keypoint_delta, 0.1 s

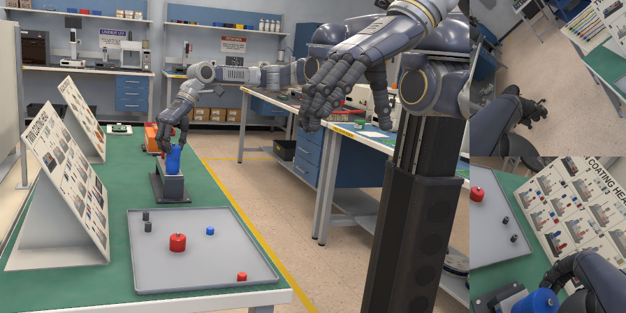R -152 305 1189, 1 100 0, -63 0 -78, 35, tips 15 21 124, 24 71 125, 6 71 125, -10 43 56, -22 42 51. L 155 87 552, 0 100 0, 96 0 27, 96, tips 15 12 123, 21 -106 124, 4 -106 125, -13 -107 122, -28 -104 102. Base. Camera 1314, 2 26 97, 100 -8 0

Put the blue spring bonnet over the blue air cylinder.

R501501500499500478499500522t503515497i499492498m500493498r500500500l501499501 L500500500500500500500500500
